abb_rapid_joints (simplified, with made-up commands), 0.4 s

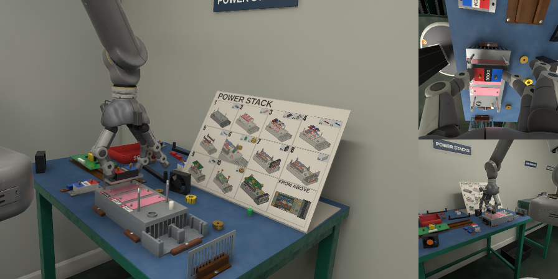R joints -9 17 -6 130 -6 39 4, 458 24 110, 0 0 -100, 97 -25 0, 55, tips 0 -41 175, 30 95 176, 0 37 178, -30 106 172. Torso joints 747. Base. Camera -134 -564 391, 84 49 -24, 51 -86 6
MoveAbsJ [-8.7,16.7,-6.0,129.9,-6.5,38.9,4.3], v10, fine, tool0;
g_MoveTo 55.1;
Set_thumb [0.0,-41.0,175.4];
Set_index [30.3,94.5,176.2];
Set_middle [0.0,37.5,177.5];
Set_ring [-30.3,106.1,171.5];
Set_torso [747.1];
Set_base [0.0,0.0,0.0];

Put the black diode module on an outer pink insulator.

MoveAbsJ [-8.6,18.3,-5.8,130.3,-5.7,36.4,4.8], v40, fine, tool0;
g_MoveTo 40.5;
Set_thumb [0.0,-25.6,172.4];
Set_index [30.3,94.1,176.3];
Set_middle [0.0,14.5,171.6];
Set_ring [-30.3,107.4,170.5];
Set_base [0.1,0.0,0.0];
